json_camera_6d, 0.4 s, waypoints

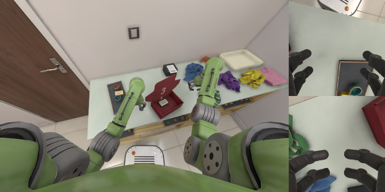R 400 -61 774, 0 45 89, -100 0 0, 24, tips 18 -21 131, 18 20 130, -18 20 130, -18 -21 131. L -66 85 704, -11 55 83, -90 30 -32, 94, tips 18 55 147, 18 -55 147, -18 -55 147, -18 55 147. Base. Head 0 57. Camera 765, 0 -54 -84
{"right": {"position": [0.400, -0.061, 0.774], "rotation": [0.002, 0.893, -0.450, -1.000, 0.001, -0.002], "gripper": 0.024, "thumb": [0.018, -0.021, 0.131], "index": [0.018, 0.020, 0.130], "middle": [-0.018, 0.020, 0.130], "ring": [-0.018, -0.021, 0.131]}, "left": {"position": [-0.066, 0.085, 0.704], "rotation": [0.420, 0.781, -0.463, -0.901, 0.297, -0.315], "gripper": 0.094, "thumb": [0.018, 0.055, 0.147], "index": [0.018, -0.055, 0.147], "middle": [-0.018, -0.055, 0.147], "ring": [-0.018, 0.055, 0.147]}, "base": [0.000, 0.000, 0.000], "head": [0.001, 1.001]}

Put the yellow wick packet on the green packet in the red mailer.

{"right": {"position": [0.400, -0.061, 0.775], "rotation": [0.002, 0.892, -0.452, -1.000, 0.001, -0.002], "gripper": 0.025, "thumb": [0.018, -0.020, 0.131], "index": [0.018, 0.019, 0.130], "middle": [-0.018, 0.019, 0.130], "ring": [-0.018, -0.021, 0.131]}, "left": {"position": [-0.168, -0.001, 0.786], "rotation": [0.283, 0.864, -0.416, -0.956, 0.221, -0.191], "gripper": 0.094, "thumb": [0.018, 0.055, 0.147], "index": [0.018, -0.055, 0.147], "middle": [-0.018, -0.055, 0.147], "ring": [-0.018, 0.055, 0.147]}, "base": [0.000, 0.000, 0.000], "head": [0.000, 1.001]}
